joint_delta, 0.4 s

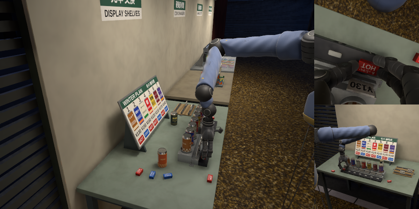R joints 69 78 -102 124 -63 -21 66, 464 -464 61, 2 3 -100, 41 91 3, 32, tips 0 -27 177, 15 22 177, -15 33 179. Torso joints 905. Base. Camera 1082 433 797, -32 -87 -38, -94 35 -1

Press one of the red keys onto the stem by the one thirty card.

R498500499499501494504486t500505499i500502500m500490497 B500500500
